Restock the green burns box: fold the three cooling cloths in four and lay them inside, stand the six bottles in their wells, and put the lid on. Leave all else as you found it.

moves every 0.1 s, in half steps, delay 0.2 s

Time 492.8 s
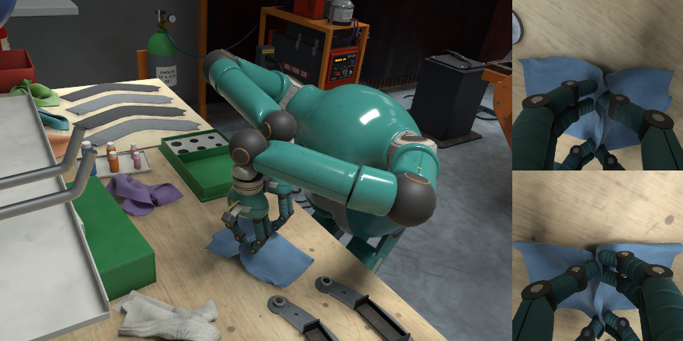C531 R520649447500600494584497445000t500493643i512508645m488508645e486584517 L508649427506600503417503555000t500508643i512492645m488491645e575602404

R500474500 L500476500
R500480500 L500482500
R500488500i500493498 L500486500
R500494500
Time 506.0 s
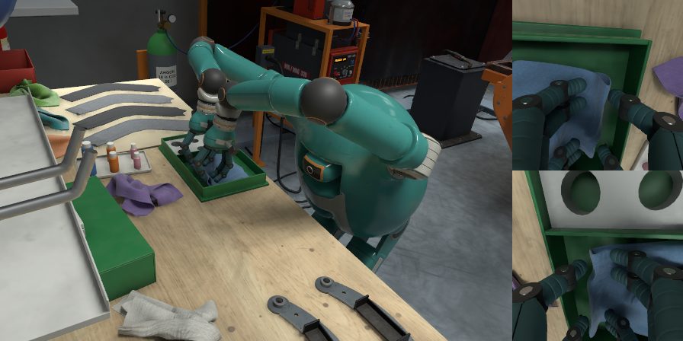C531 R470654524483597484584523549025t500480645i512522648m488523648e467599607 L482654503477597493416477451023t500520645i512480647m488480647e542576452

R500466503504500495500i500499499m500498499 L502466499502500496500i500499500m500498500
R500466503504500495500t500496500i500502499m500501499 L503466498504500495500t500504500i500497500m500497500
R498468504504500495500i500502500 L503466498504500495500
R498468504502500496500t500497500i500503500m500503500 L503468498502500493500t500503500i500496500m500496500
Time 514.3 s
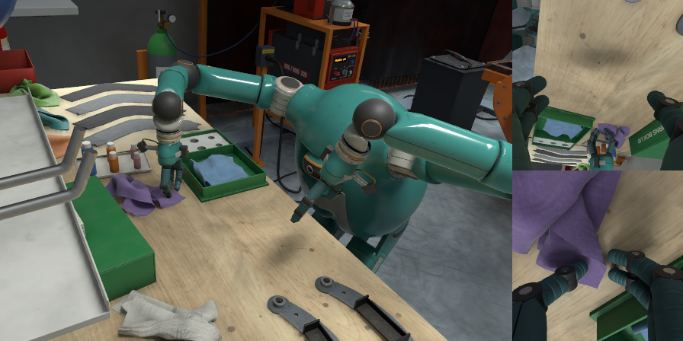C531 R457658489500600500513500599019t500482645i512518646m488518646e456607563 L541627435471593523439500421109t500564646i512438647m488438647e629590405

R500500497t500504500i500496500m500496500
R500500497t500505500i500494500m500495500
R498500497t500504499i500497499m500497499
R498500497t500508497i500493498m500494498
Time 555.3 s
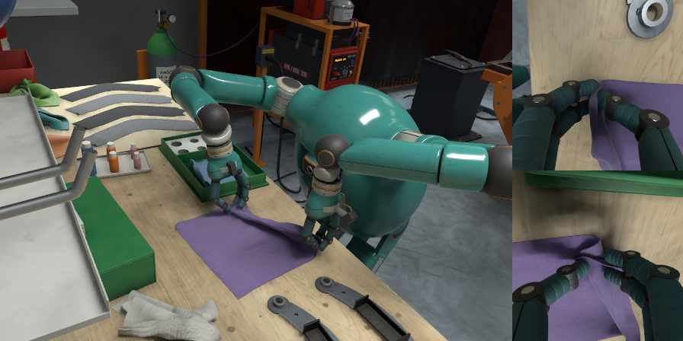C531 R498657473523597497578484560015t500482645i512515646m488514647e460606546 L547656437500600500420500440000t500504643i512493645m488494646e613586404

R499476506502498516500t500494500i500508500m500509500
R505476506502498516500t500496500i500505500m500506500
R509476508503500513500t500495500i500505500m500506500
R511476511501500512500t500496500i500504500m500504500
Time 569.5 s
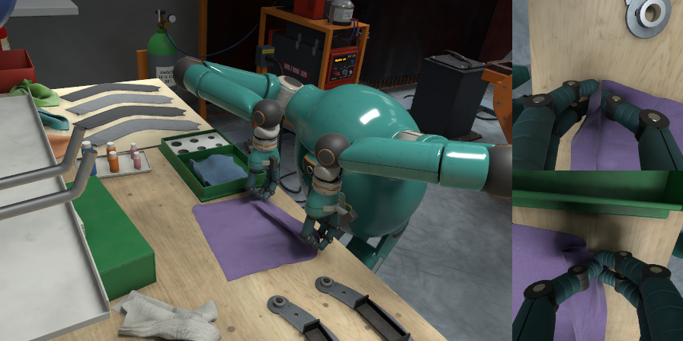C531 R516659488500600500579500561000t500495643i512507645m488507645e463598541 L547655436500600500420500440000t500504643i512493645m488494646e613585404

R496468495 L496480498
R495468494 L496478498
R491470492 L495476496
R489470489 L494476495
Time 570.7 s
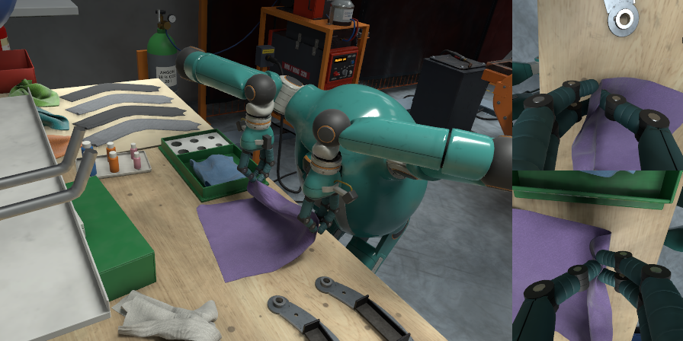C531 R511642483501600500579499561000t500495643i512507645m488507645e465591542 L544642434500600500420500440000t500504643i512493645m488494646e612582405

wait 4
R496492498498500501500 L496492498501500502500
R491484495497500502500 L494484495500500503500
R487476490496498501500 L492478493498498504500
R484470489494498499500 L489472493499498506500
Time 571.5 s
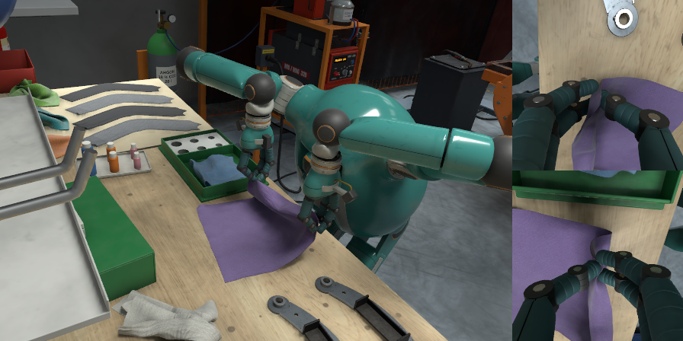C531 R511642483500600500579500561000t500495643i512507645m488507645e465591542 L543641434500600500420500440000t500504643i512493645m488494646e612582405

R480466488493498501500 L487466490499498506500
R476462486492498503500 L487462490499498506500
R475462484492496503500 L484462489499496506500
R477462483493496501500 L484462489499496506500
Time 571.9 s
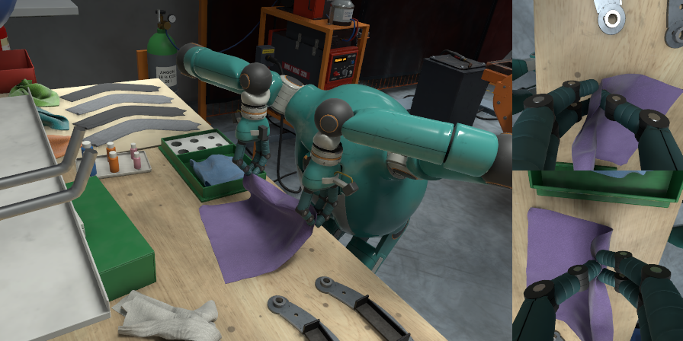C531 R507635480500600495579503562000t500495643i512507645m488507645e465589544 L541635432496600499421496439000t500504643i512493645m488494646e613581406

R477462483493498501500 L484462489499498506500
R474462482491498502500 L485464487501498507500
R474464482491496502500 L485466487501498507500e493504498
R475464481491498502500 L483464488498498507500e489506496
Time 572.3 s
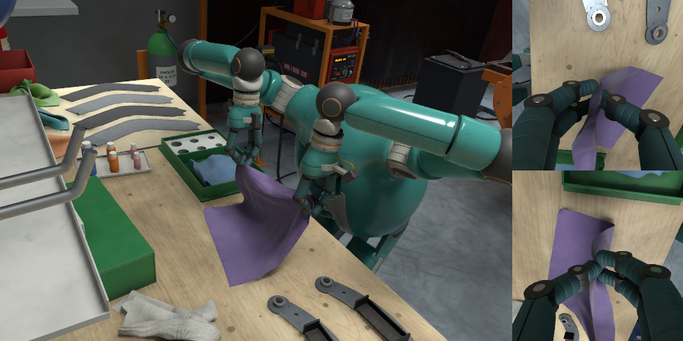C531 R501626476499599489577508563000t500495643i512507645m488507645e466586546 L537625429491600499423492437000t500504643i512493645m488494646e612579407

R474466480491498502500 L483466488498498507500
R472466481493496501500 L483466488499496506500
R474466482493496501500 L485466487498496507500
R475466481491496502500 L485468487498496507500
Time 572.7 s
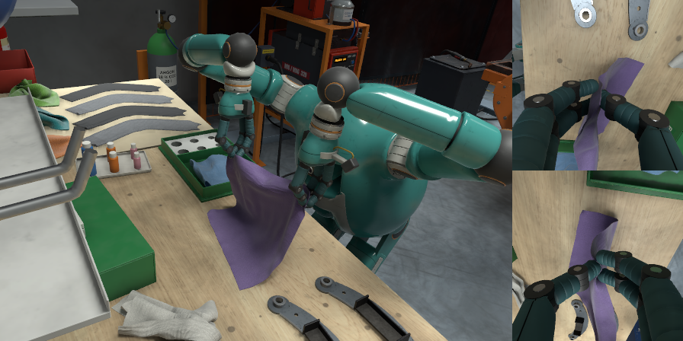C531 R496619472499599483576512564000t500495643i512507645m488507645e467585546 L534619427486599498424488436000t500504643i512493645m488494646e611580406

R474466480490494503500 L483466488499496508500
R473466478490492503500 L483466488497494510500
R470464478488492501500 L483464485497494510500
R473462478488492501500 L483464485497494510500
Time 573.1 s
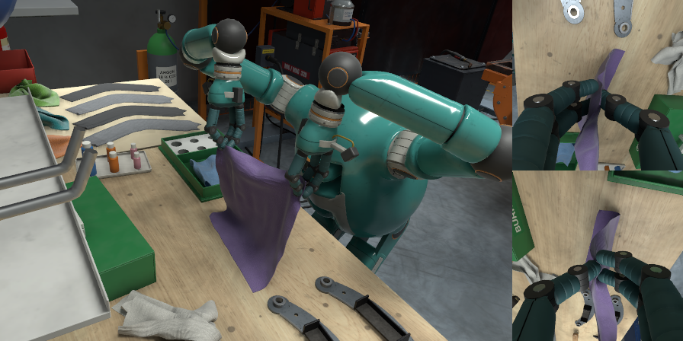C531 R491611468499597477573516566000t500495643i512507645m488507645e467583546 L530611424481598497427484434000t500504643i512493645m488494646e609578407

R473464475488492501500 L483464485497494510500
R472466474490492503500 L483464485497494510500
R472468474490490503500 L483468485497494510500
R472468474488490501500 L484470482496494511500
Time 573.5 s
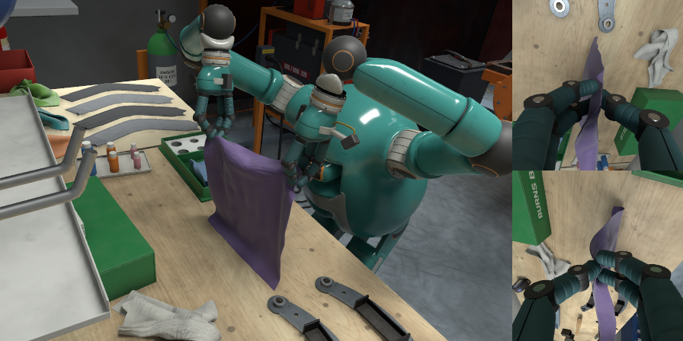C531 R485603463500595469569522569000t500495643i512507645m488507645e468582545 L526603421474596494431477431000t500504643i512493645m488494646e608577408

R472472474488492501500 L484472482496494511500
R471476472488492501500 L482476483496494508500
R471482472488492501500 L482482483496494508500
R468486472488492501500 L481486482497494510500
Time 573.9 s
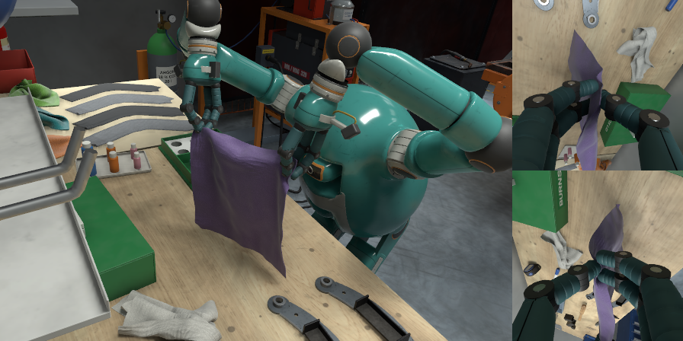C531 R479596456502593462563528572000t500495643i512507645m488507645e470581542 L523596417468594490437471429000t500504643i512493645m488494646e607575409

R467490467490492503500 L480490480496494508500
R465494461491490505500 L478494479495492506500
R461494457491490505500t500507497 L476496476492490506500
R461496457490490503500 L476496476492492506500
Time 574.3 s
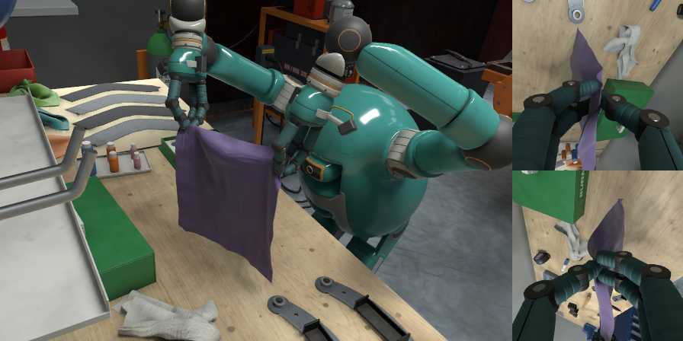C531 R472593450504589455558535574000t500495643i512507645m488507645e471582538 L518593413463592486442465427000t500504643i512493645m488494646e605575409

R467496465488490504500 L481496479492492506500
R478500474491492505500 L488500484492490506500
R492508493 L498510501496492501500
R507520509502500503500t500508497 L508520514499496496500
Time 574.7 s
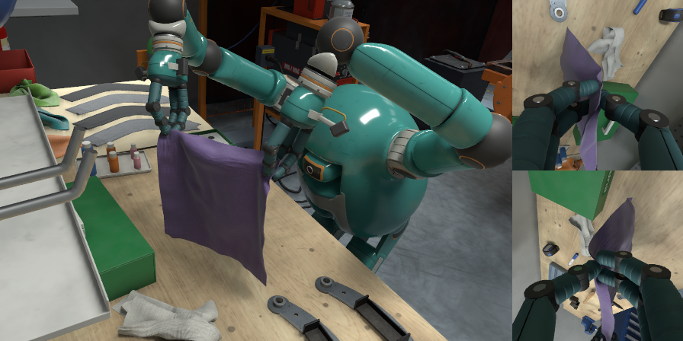C531 R464592440506585448550542575000t500495643i512507645m488507645e475583531 L513592407460589478449458425000t500504643i512493645m488494646e602574410

R517530525507500502500 L515530526501498494500
R523534533508502501500m500493497 L520536532502498493500
R524532534510502500500i500493497m500492497 L523532533505498491500
R523528533512502499500 L523528533508498491500
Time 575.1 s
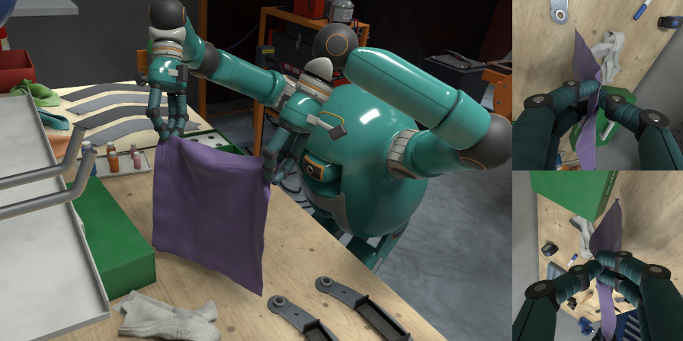C531 R465596442505586450549542576000t500495643i512507645m488507645e472585534 L515596410462589475451458424000t500504643i512493645m488494646e603575409

R523528533513502497500e492498522 L521526534508500491500
R523526533513502497500t500508496 L521526534508500491500
R523526533513502497500 L520524532507498492500
R522528531513502500500 L522526531505498491500
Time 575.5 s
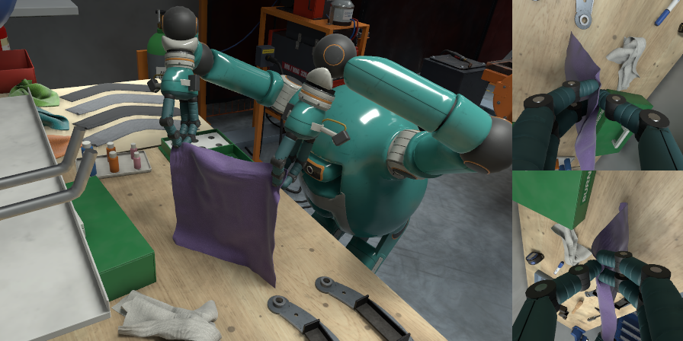C531 R470603449504590457550536579000t500496643i512507645m488507646e468587540 L520603417468593479449465421000t500504643i512493645m488494646e604576409

R520530530513502500500 L520528530505500491500
R520530530512502499500 L519530528507500492500
R520530530512500499500 L518530529508500491500
R520532530512500499500 L519532531508500491500
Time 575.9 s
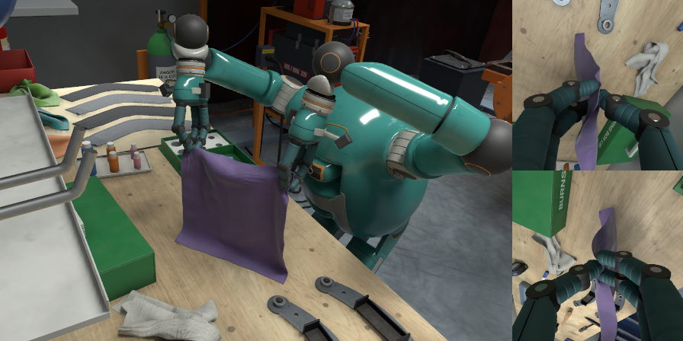C531 R474609456503594465552528581000t500496643i512507645m488507646e466587544 L524609424474595483448472420000t500504643i512493645m488494646e605577408

R519532528512502499500 L519532531507500492500
R519532528512502499500 L519532528507498492500
R519532528512500499500 L519532528507498492500
R519534528512500499500 L516534528507500492500
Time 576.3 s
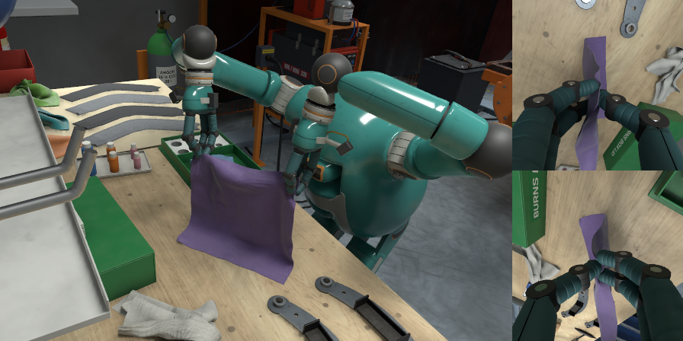C531 R479616463503596473553521582000t500496643i512507645m488507646e464589547 L528616431480597488447479418000t500504643i512493645m488494645e605578407

R518536527512500499500 L516534528507500492500
R520536525512500499500 L518534527505500491500
R518532524510502500500 L516532523505500494500e497502500
R516528521508502501500 L513530520505500494500
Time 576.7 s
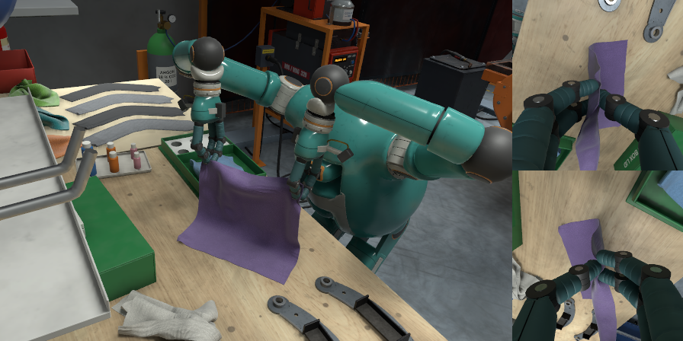C531 R483623469503598481553514583000t500496643i512507645m488507646e463591549 L532623437486599493446486417000t500504643i512493645m488494645e605579407

R511524517507500499500 L511524517505500494500
R507518512506500498500 L507518512
L504508505502500499500
R501502502
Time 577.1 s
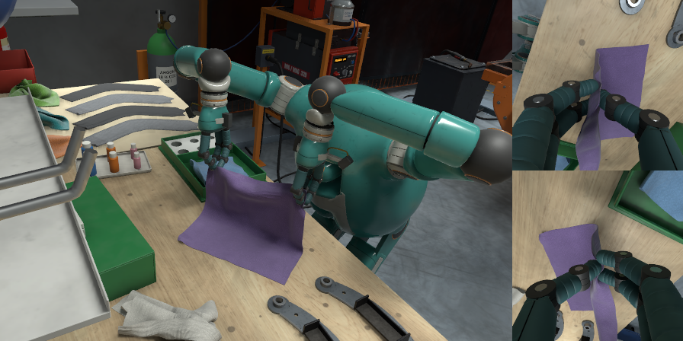C531 R486630474503599488554509584000t500496643i512507645m488507646e462593550 L536630442491600496446492416000t500504643i512493645m488494645e604580406

L500500500
hold
L500500500
hold
R500500497501500502500
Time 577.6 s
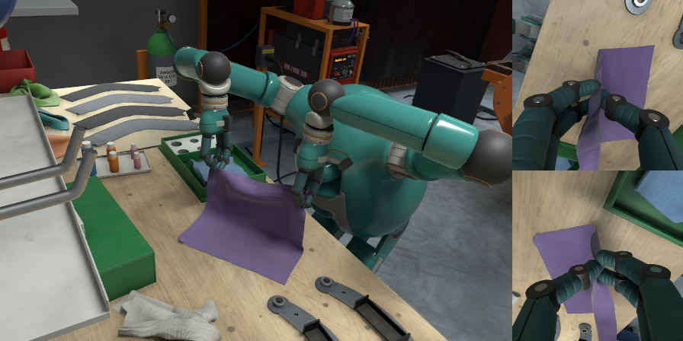C531 R486631475504599489554507584000t500496643i512507645m488507646e462593550 L536631443491600497446493416000t500504643i512493645m488494645e604580406

R498504494503498500500 L498504497502498499500
R494508489504496499500 L495508491503496498500
R491512485504496499500 L495512486505496496500
R491514482506496498500 L493514485506494495500
R491514479507494499500 L494516482508494494500
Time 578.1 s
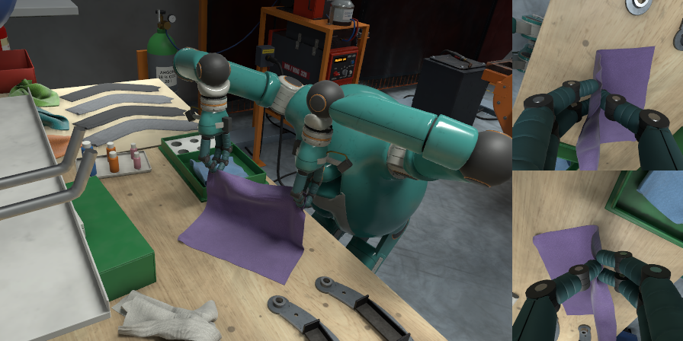C531 R486632474504600491553506585000t500496643i512507645m488507646e462594548 L536632442492600498447494415000t500504643i512493645m488494645e604581406

R489516476507492499500 L492518481508494494500
R486518475509494498500 L491520479508492494500
R487518477509494498500 L491520482508494494500
R490518477507494499500 L492518483508494494500
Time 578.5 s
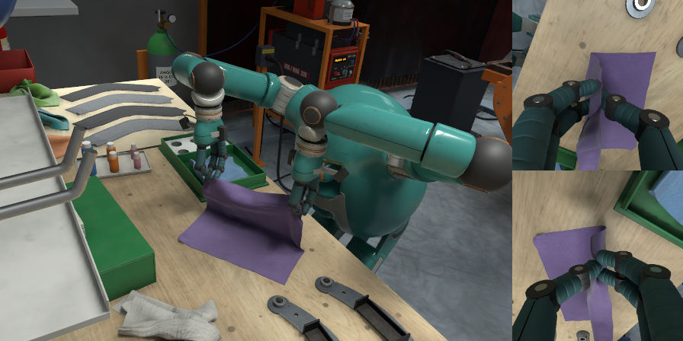C531 R484635469505600496549501587000t500496643i512507645m488507646e464595542 L534635438497600504451501413000t500504643i512493645m488494645e603583405

R490518477506494498500 L492518483506494495500
R488518479 L494520482505498496500
R487520477503500500500 L492520481503500498500e496504498
R488520479503500500500 L491518482503500498500
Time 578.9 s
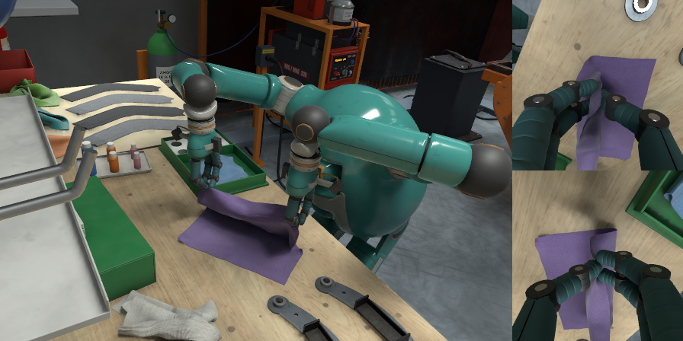C531 R481639464507600503545494589000t500495643i512507645m488507646e466598535 L533639435501600509455509411000t500504643i512493645m488494645e602586404

R488518479502500499500 L492518483504500499500
R488520479502500499500 L494520482506500498500
R490520477503500498500 L494518482
R490520477 L492520483503500498500
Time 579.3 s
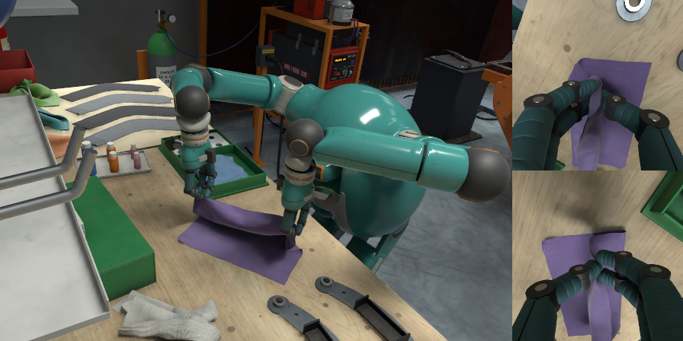C531 R479643460508600505545492589000t500495643i512507645m488507646e468600530 L531643431503599513455512412000t500504643i512493645m488494645e601587403

R488518479503500500500 L492520483505500496500
R488520479503500500500 L492520483505500496500
R490520480 L494520482504500499500
R490520480502500499500 L495522484504500499500
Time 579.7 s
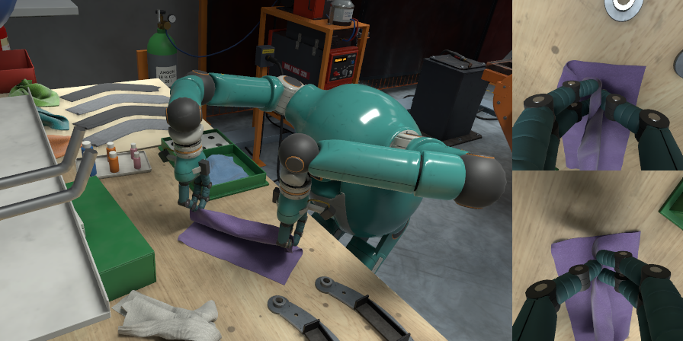C531 R477647455509599507545489589000t500495643i512507645m488507646e471602524 L529648427505599516456517412000t500504643i512493645m488494645e599590402

R490520480 L493520485
R490522480503500500500 L493520485502500499500
R490522480 L493522485502500499500
R491520482 L493520485502500499500
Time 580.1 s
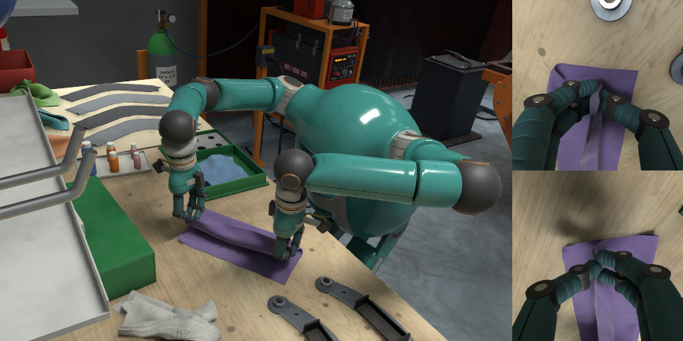C531 R474652450510599509545487589000t500495643i512507645m488507646e476605517 L528653423506598519456520413000t500504643i512493645m488494645e598593401

R492516486500500500500 L496516488502500499500
R494512489 L497512492
R497508492 L496508495
R499504496500500500500 L498504497
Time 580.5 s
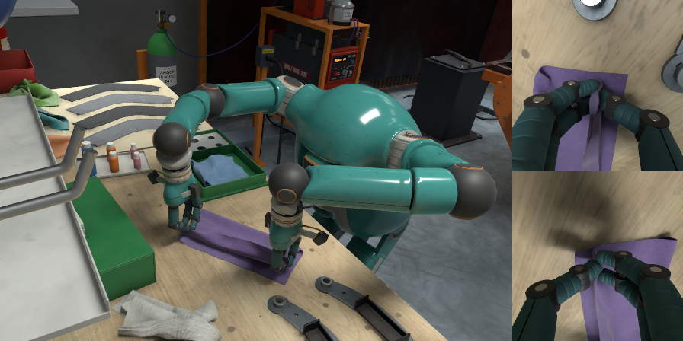C531 R472656446510599510545486588000t500495643i512507645m488507646e479608513 L527657420507598521456522413000t500504643i512493645m488494645e596595401

hold
hold
L500500500502500499500
hold
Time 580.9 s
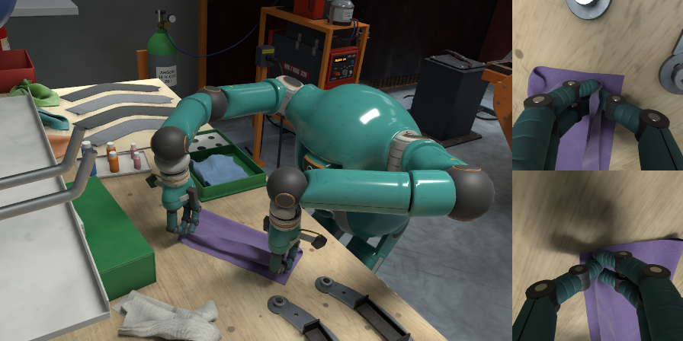C531 R472657445511599510545486588000t500495643i512507645m488507646e480608513 L526657419507598521456522413000t500504643i512493645m488494645e596595401

hold
hold
L503500500
L504502499
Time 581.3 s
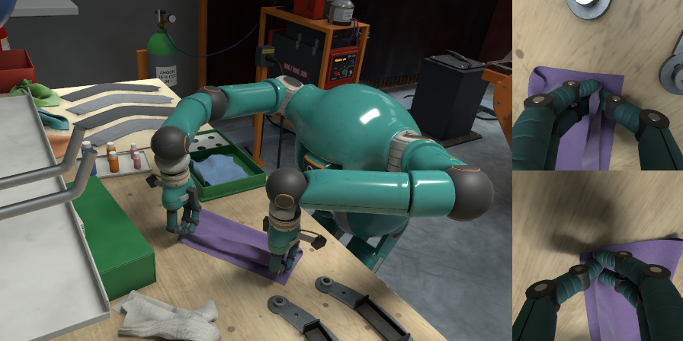C531 R472657445510599510545486588000t500495643i512507645m488507646e480608513 L526657419507597521456522413000t500504643i512493645m488494645e596595401

R500502500 L505502496
L503502498
L502502499
hold
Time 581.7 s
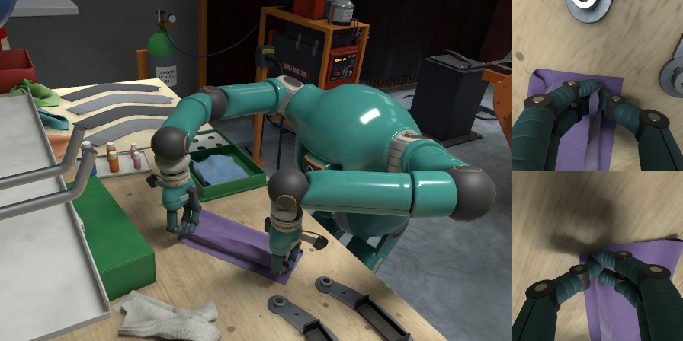C531 R472657445510599510545486588000t500495643i512507645m488507646e480608513 L527658419507597521456522413000t500504643i512493645m488494645e597595400

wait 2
Rt500506497i500495498m500494497 Lt500494497i500505498m500505498
Rt500498499i500501499m500500499 Lt500502500i500499500m500498500
Rt500489502i500509501m500508501 Lt500512502i500492501m500491501
Rt500486502i500511501m500511501 Lt500514502i500489501m500488501
Rt500487502i500511502m500511501 Lt500513502m500489501
Rt500493501i500506501m500506501 Lt500507501i500494501m500494501
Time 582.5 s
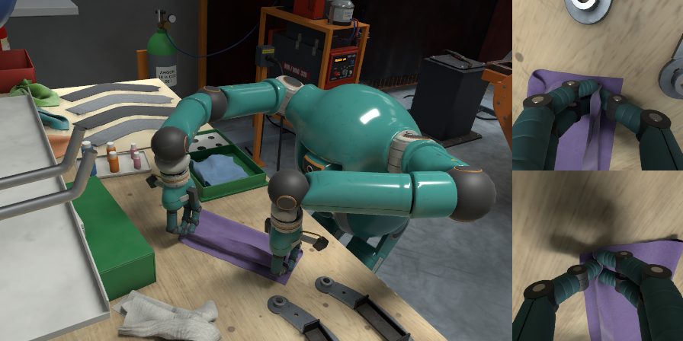C531 R472657445510599510545486588000t500493643i512508645m488508645e480608513 L527658419507597521456522413000t500507644i512491645m488492646e597595400

hold
hold
hold
hold
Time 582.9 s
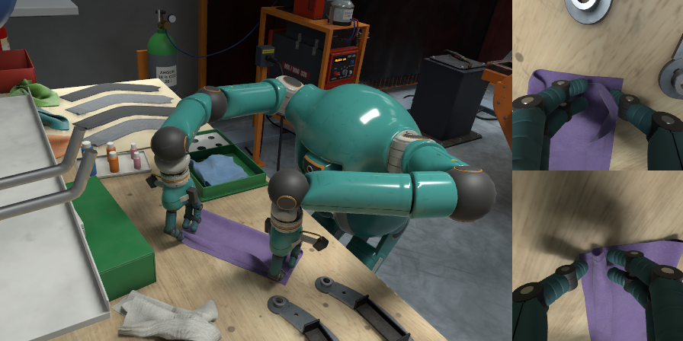C531 R472657445510599510545486588020t500481645i512518647m488518647e480608513 L527658419507597521456522413020t500519646i512482646m488482647e597595400

R498500497498500501500 L499500496498500501500
R495500491497500502500 L495500491495500504500
R493500485494500502500 L492500486492500503500
R491500482491500505500 L492498483491500505500
R490500480489500506500 L491500482488500507500
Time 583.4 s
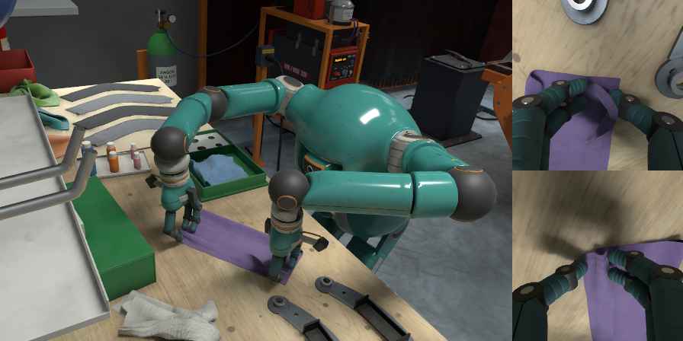C531 R472657445510599509545488589020t500481645i512518647m488518647e480608512 L527658418506598520456520413021t500520646i512482647m488482647e597595400

R491500482489500506500 L491500482488500507500
R492500483488500504500 L492498483489498506500e502490503
R493496488491500505500 L493496485492498506500
R493488491492500503500 L493488488495500504500
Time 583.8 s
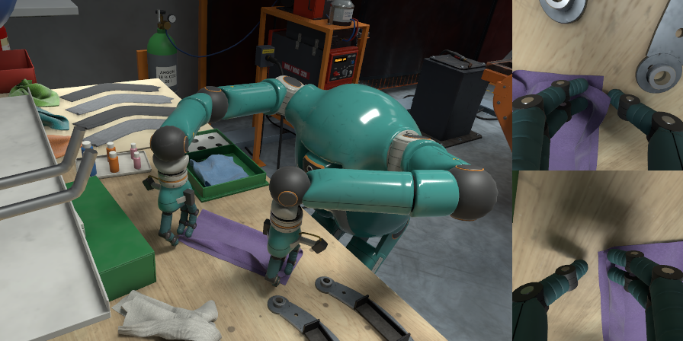C531 R469657440506600501545497589020t500481645i512518647m488518647e480608513 L524658413502599511455510411021t500520646i512482647m488482647e597594401

R495480491492500503500 L494480489
R497476492495500504500 L495476491
R498476497497502502500t500498500i500502500m500502500 L496476495500502500500t500501500i500498500m500498500
R502478499497506500500 L498478497498506501500
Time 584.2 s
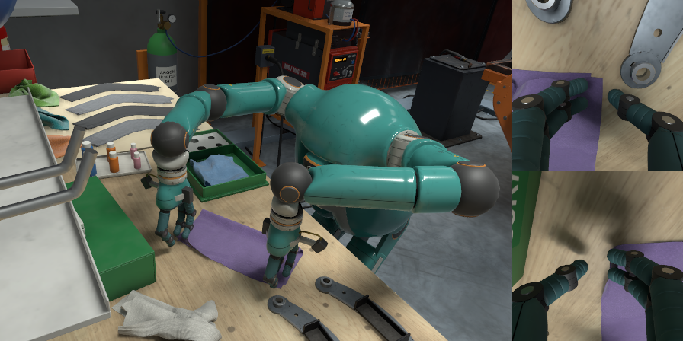C531 R468655438504600495545503589020t500481645i512518647m488518647e479607514 L523655411500600508455507411021t500520646i512482647m488482647e598593401

R501478502497508500500t500497500i500503500m500503500 L497480500497508502500t500503500i500497500m500497500
R504480505500508500500 L497480502496508501500
R506480505500508500500t500497500i500503500m500503500 L497478502497508500500t500504500i500497500m500497500
R506480505500508500500 L496480501498508501500
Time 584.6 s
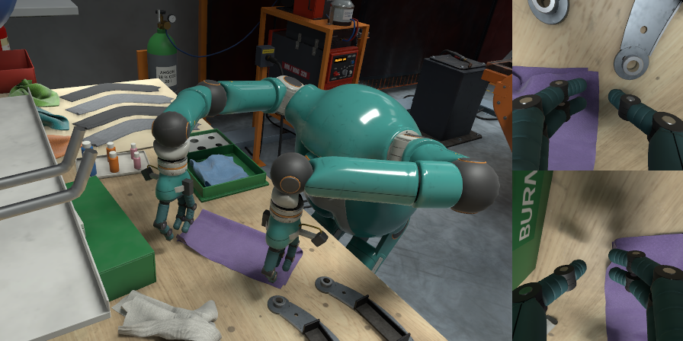C531 R468650437502600493548505587024t500479646i512520647m488520647e479604514 L522651410499600507452505412024t500521646i512480647m488480647e597592402

R508480507502508499500t500497500i500503500m500503500 L495482504498508501500t500503500i500497500m500497500
R511482507502508499500 L495482506497508502500
R513482510500510500500t500497500i500503500m500503500 L495480506497510502500t500503500i500497500m500496500
R515482513500510500500 L495480506498510501500
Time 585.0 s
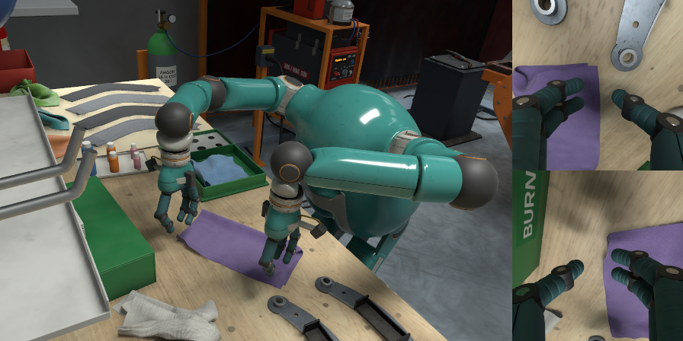C531 R470646439502600493554505584030t500476646i512523647m488523647e479602515 L522646411499600505447503415030t500524646i512477647m488477647e597590402

R515480513500508497500t500497500i500503500m500503500 L492480509498508501500t500503500i500497500m500497500
R515482513500506497500 L492484509497508502500
R514486515500506500500t500498500i500502500 L493486508497506502500t500502500i500498500m500498500
R513490513500506500500 L495490506498504501500
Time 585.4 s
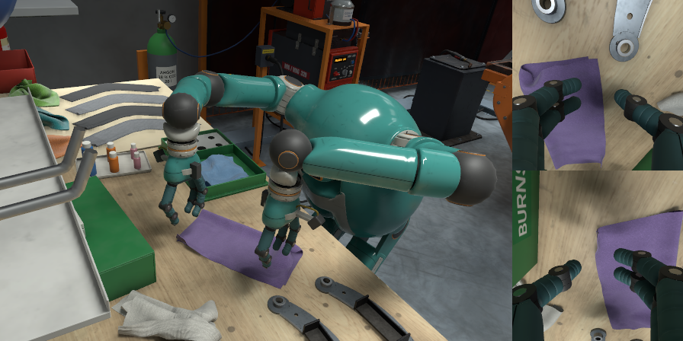C531 R473641441502600493559504580035t500473646i512526647m488526647e477599518 L520642412497600503441501419036t500527646i512474647m488474647e596589403

R510492510 L496492505500504500500i500499500
R505496504
hold
hold
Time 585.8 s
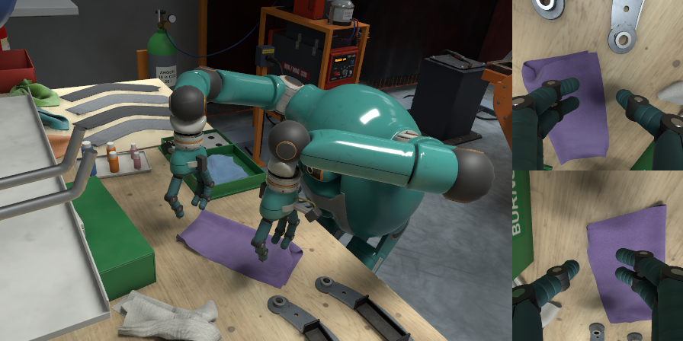C531 R475639444502600493562504578039t500471646i512528647m488527647e475597521 L519639414497600502438499422040t500529646i512473647m488472647e595588403

hold
R506500505502506499500 L494500499500506500500
R516500511502512499500t500499500i500501500m500502500 L488500501500512500500t500501500i500499500
R525500513502518499500 L481500502500516500500
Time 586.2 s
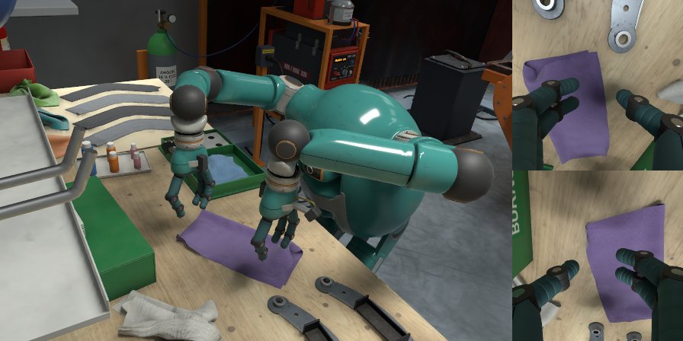C531 R476639444502600493562504578039t500471646i512528647m488527647e475597521 L519639414497600502438499422040t500529646i512472647m488472647e595588404

R532500515502524499500t500498500i500502500 L478500502500522500500i500498500m500499500
R538500519502528499500t500499500 L477500503500526500500i500499500e475498507
R539500521502528496500t500499500m500501500 L475502504502530499500t500501500i500499500m500498500e475500507
R538500519502530496500t500499500i500501500 L475502507503530500500i500499500e475500507
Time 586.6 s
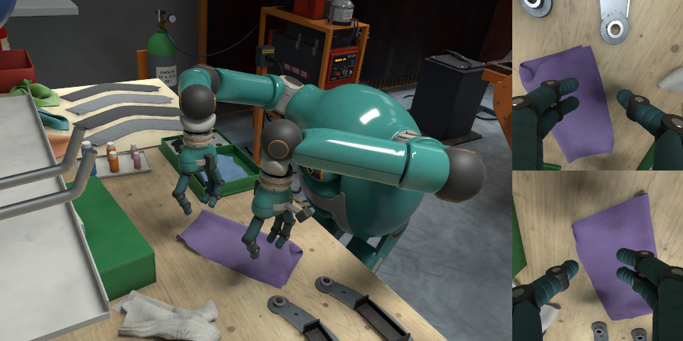C531 R481639447502600494572503569041t500470646i512528647m488529647e474597523 L515639414497600502428499430041t500530646i512471647m488472647e591588404

R537502515503530498500i500501500 L477502510501530502500t500502500
R534502511503530498500t500499500 L481502512500530500500t500501500i500499500
R530502510500530497500 L484502512500530500500
R529504508500530497500 L485504517502532499500
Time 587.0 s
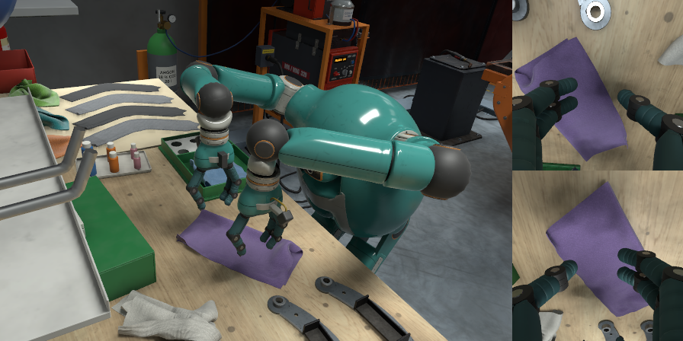C531 R489639451502600495586501551043t500469646i512530647m488529647e472595526 L510640415497600504414500448044t500531646i512470647m488470647e585588405

R529506508500532497500 L486504518502532499500
R528506504500532497500e502490503 L486506518500530500500
R525506503500530500500 L486508518500530500500
R527508502500530500500 L488510520502530499500
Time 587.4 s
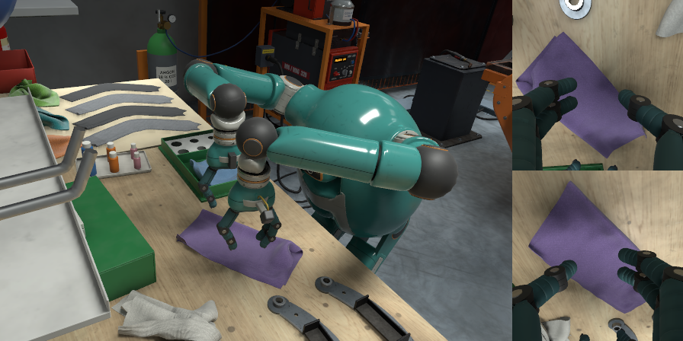C531 R495640453502600495595499530044t500469646i512530647m488530647e472594526 L507640419499600505405501470044t500531646i512470647m488470647e581589406

R527512502499530498500 L488512520502530499500
R523514500499530498500 L488512517503530500500
R522514498499530498500 L488514517502530499500
R522514498500530497500 L489516519502530499500
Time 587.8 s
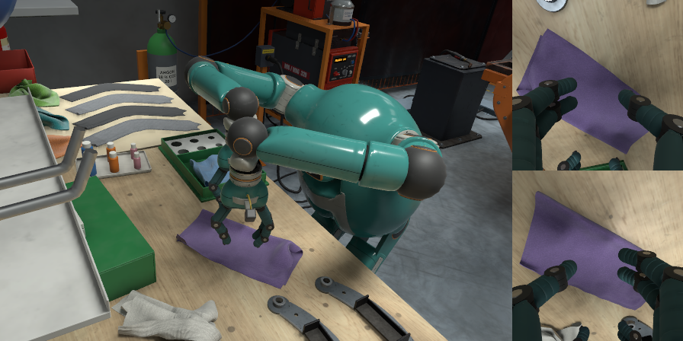C531 R502642453501600493600499504044t500469646i512530647m488530647e473592526 L503643423501600506400501496044t500531646i512470647m488470647e576591408

R519516498500530497500 L489516519502530499500
R518518494499530498500 L489518519500530500500
R517520492499530498500 L489520519499530498500
R515524493500530497500 L491526517499530498500
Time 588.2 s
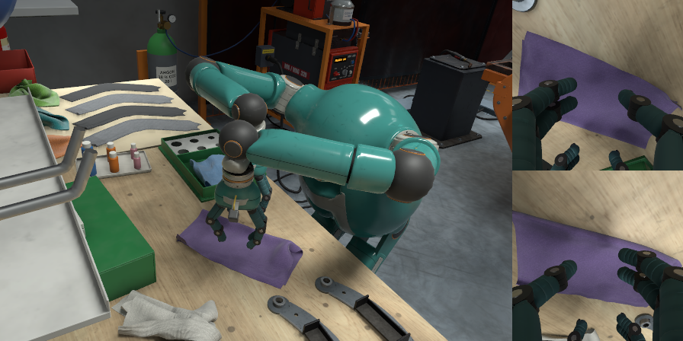C531 R506645453501600493599498483044t500469646i512530647m488530647e474593525 L501646427503600506401502516044t500531646i512470647m488470647e572593408

R512530496500530497500 L494530515500530497500
R508532497499524498500 L496532511502524499500
R503532498500516500500 L496532505500516500500
R502528499 L498528501
